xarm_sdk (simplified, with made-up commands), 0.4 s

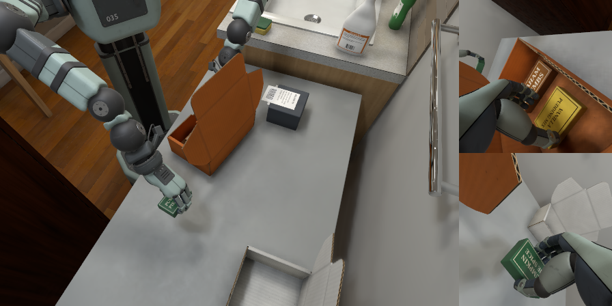R 672 -123 127, 9 -14 -99, 89 46 1, 46, tips 13 10 104, 18 69 105, 3 69 105, -10 69 102. L 461 130 55, 13 13 -98, -39 92 7, 59, tips 12 -3 105, 18 -75 106, 3 -75 105, -11 -75 102. Base. Camera 979 -159 773, -45 29 -84, 53 85 0
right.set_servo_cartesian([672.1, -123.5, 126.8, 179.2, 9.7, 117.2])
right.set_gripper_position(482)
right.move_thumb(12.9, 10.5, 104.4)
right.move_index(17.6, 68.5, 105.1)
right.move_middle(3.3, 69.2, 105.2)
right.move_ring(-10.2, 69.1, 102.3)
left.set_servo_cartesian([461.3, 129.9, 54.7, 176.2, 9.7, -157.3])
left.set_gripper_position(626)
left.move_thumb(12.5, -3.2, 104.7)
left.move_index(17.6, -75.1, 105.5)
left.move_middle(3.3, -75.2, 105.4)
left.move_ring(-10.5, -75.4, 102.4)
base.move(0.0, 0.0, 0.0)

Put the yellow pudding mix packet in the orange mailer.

right.set_servo_cartesian([620.0, -115.1, 125.7, 179.3, 9.6, 115.4])
right.set_gripper_position(329)
right.move_thumb(13.3, 22.5, 103.2)
right.move_index(17.6, 61.7, 104.4)
right.move_middle(3.1, 66.3, 104.6)
right.move_ring(-10.0, 67.3, 102.2)
left.set_servo_cartesian([441.3, 143.3, 121.5, 177.0, 9.9, -155.3])
left.set_gripper_position(513)
left.move_thumb(12.5, -9.4, 104.7)
left.move_index(17.6, -68.6, 105.5)
left.move_middle(3.3, -68.1, 105.4)
left.move_ring(-10.5, -68.6, 101.9)
base.move(-0.1, 0.1, 0.0)
